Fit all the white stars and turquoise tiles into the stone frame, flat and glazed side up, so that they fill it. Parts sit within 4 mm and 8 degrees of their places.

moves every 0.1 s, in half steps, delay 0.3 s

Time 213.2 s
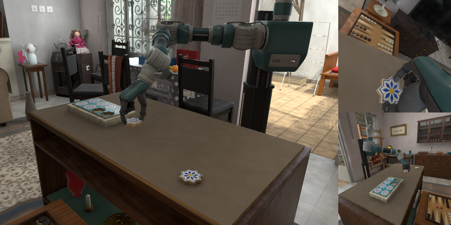C519 R468579467500600500414500449030t515516624i515576625m507545562r490542556l478542551e501510561

R424502596500508500500
R433506585500506500500
R444510569499506502500
R464514546
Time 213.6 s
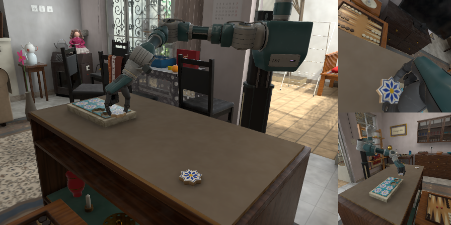C519 R451579488500600500411500454030t515516624i515576625m507545562r490542556l478542551e503508574

R479518527
R493512510
hold
hold
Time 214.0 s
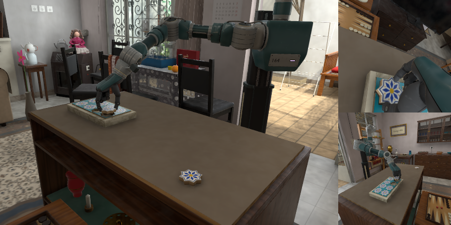C519 R441582499500600500410500456030t515516624i515576625m507545562r490542556l478542551e505506578

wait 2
R504502499
R505502497
hold
R502500499
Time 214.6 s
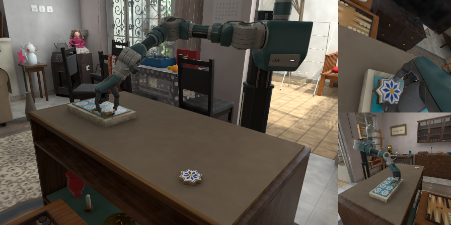C519 R441582499500600500410499456030t515516624i515576625m507545562r490542556l478542551e505506578

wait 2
R502504501500502500500
R502506501
R502508501
R502508501
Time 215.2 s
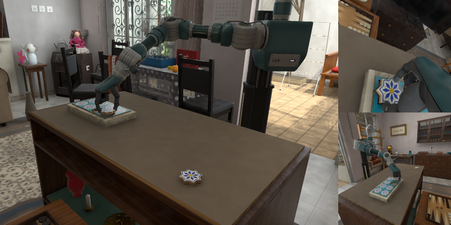C519 R441583499500600500410500456030t515516624i515576625m507545562r490542556l478542551e504506578

R502506501
hold
hold
hold
